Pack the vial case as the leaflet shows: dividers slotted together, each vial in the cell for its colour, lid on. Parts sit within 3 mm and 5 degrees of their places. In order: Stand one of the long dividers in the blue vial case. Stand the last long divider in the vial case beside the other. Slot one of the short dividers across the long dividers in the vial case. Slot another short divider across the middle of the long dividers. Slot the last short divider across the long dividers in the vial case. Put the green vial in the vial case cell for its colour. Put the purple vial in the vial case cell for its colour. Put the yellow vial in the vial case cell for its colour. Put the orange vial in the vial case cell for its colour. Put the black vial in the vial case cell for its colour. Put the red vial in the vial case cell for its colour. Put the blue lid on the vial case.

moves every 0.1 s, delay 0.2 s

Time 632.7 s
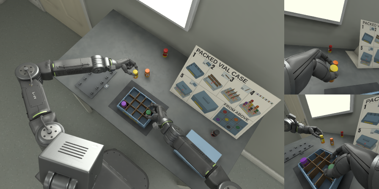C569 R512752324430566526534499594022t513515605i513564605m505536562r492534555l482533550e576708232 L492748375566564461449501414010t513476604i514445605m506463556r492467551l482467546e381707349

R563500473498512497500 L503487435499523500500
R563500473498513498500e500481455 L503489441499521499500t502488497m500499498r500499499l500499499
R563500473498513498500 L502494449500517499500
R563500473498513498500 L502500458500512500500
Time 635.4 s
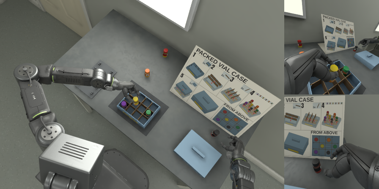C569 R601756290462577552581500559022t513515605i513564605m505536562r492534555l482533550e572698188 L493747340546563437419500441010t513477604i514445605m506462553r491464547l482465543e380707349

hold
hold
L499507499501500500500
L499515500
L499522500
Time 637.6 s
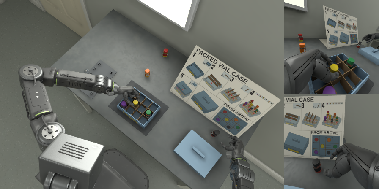C569 R600756290462577552581500559022t513515605i513564605m505536562r492534555l482533550e572698188 L493760340548563439421501439014t514479604i513442605m506462553r491464547l482465543e382710349

L496481538500497500500i499499500m500501506l501503504
L498488553500493499500i499499500m500500505r500500502l501501505
L500494564500491500500r500500503
L502498569500490500500
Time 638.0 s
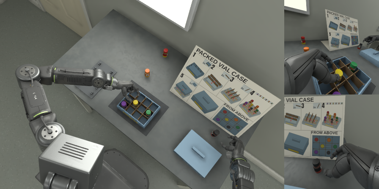C569 R600756290462577552581500559022t513515605i513564605m505536562r492534555l482533550e572698188 L492754346547564439421500439021t513484604i513437605m506464559r491466551l482467545e380709348

L502500571500489500500r500500503l500500502
L502501569500489499500e520506509
L502501566500489499500m500500501
L504503559501490500500
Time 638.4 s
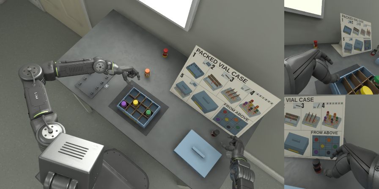C569 R600756290462577552581500559022t513515605i513564605m505536562r492534555l482533550e572698188 L493753368553564444428500431022t513484604i513436605m506463562r492466554l482467549e384711350

L507505549501492500500
L511508532
L513510517
L510507507501498500500
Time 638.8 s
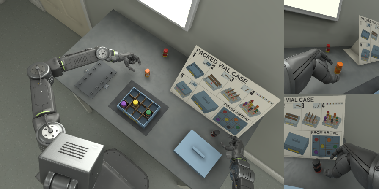C569 R600756290462577552581500559022t513515605i513564605m505536562r492534555l482533550e572698188 L494754389559563450435500424022t513484604i513436605m506464563r492466555l482467550e392713353

L505504502
hold
hold
hold
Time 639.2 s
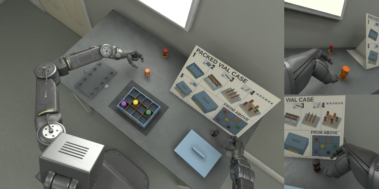C569 R601756290462577552581500559022t513515605i513564605m505536562r492534555l482533550e572698188 L498756394560563452437500422022t513484604i513436605m506464563r492466555l482467550e397715354

L507503493
L514507488499500500500
L520509483
L522509482
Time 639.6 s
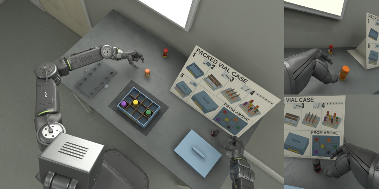C569 R600756290462577552581500559022t513515605i513564605m505536562r492534555l482533550e572698188 L499757393560563452437500422022t513484604i513436605m506464563r492466555l482467550e397715354

L521508483
L516505486
L510503490
hold
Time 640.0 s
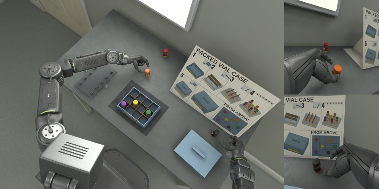C569 R601756290462577552581500559022t513515605i513564605m505536562r492534555l482533550e572698188 L506760387560563451438500422022t513484604i513436605m506464563r492466555l482467550e401716355

hold
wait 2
L499499499500499500500t499496500i500505500
L499499499500498500500
Lt500496500
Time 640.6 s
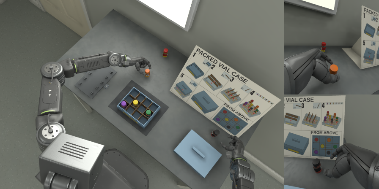C569 R600756290462577552581500559022t513515605i513564605m505536562r492534555l482533550e572698188 L508761385561563451438500422022t513484604i513436605m506464563r492466555l482467550e402716355

Lt500496500i500504500
Li500504500
Lt500497500i500504500
Lt500497500i500505500
